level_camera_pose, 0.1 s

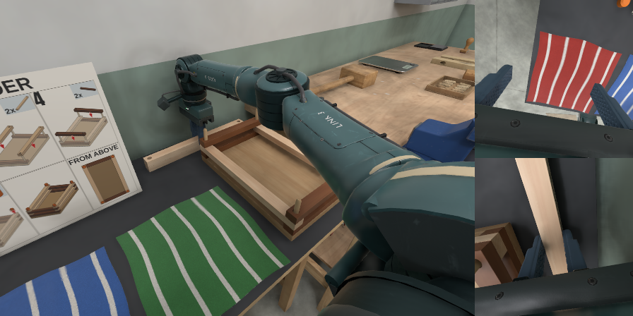R -117 391 600, 0 100 -1, -64 0 77, 25. L -618 214 -62, 0 100 0, 78 0 63, 110. Base. Head -39 38. Camera 424, 0 61 79, 100 0 0
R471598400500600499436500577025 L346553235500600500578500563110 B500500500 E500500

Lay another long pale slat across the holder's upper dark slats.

R471597400500600499436500577017
